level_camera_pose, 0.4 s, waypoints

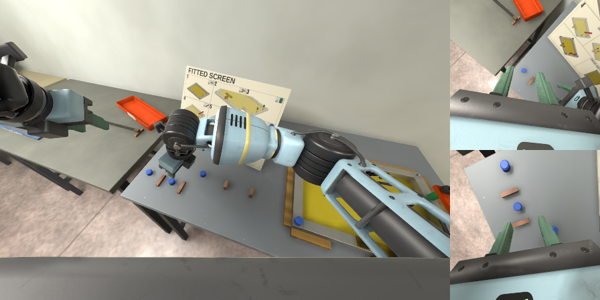R -158 413 291, -30 94 18, 46 -2 89, 48. L -315 226 280, -10 81 57, 99 0 16, 42. Base. Head 0 48. Camera 519, 0 74 67, 100 0 0
R461603323470594518546498589048 L421556320490581557599500516042 B500500500 E500500

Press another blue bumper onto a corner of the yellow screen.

R452614323466593515537498593048 L421556320490581557599500517042
